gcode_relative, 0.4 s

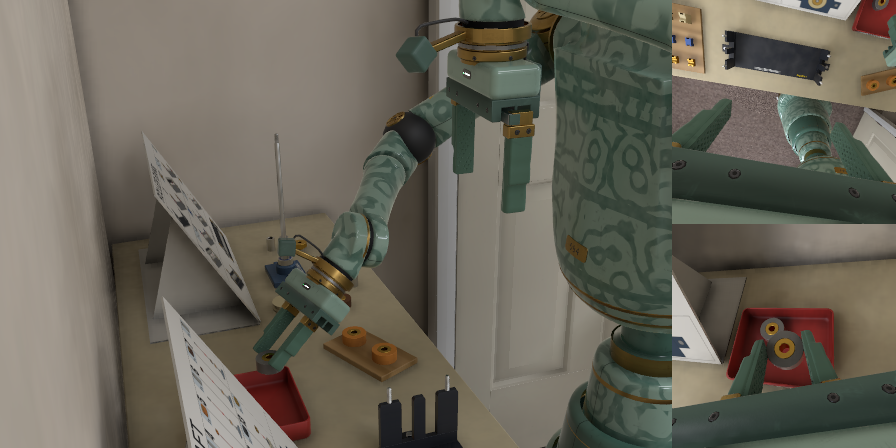R 619 -5 88, 72 25 -65, 32 -95 -1, 38. L 421 279 419, 1 -1 -100, 1 -100 1, 110. Base. Camera 722 959 671, -20 -91 -37, -97 23 -4

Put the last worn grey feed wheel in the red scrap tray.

T1 G91 G1 X0.7 Y1.6 Z-3.0 A0.0 B0.0 C0.4 S29.6
